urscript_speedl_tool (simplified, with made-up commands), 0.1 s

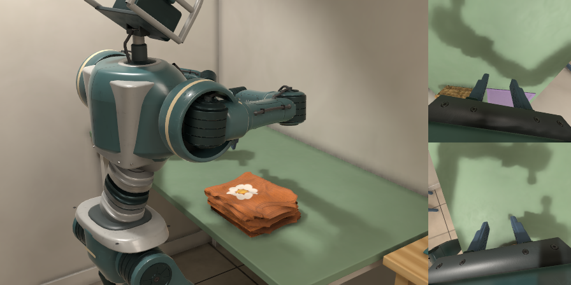R 35 639 1602, -17 93 34, 90 0 43, 47. L -59 640 1810, -16 93 34, -91 0 -42, 46. Base. Camera 1579, 0 36 93, 100 1 0

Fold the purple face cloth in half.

right: speedl(in_tool([0.000, 0.000, 0.000, 0.00, 0.00, 0.00]), a=5)
right: rq_move(147)
left: speedl(in_tool([0.000, 0.000, 0.000, 0.00, 0.00, 0.00]), a=5)
left: rq_move(147)
set_base([0.012, 0.112, 0.04])
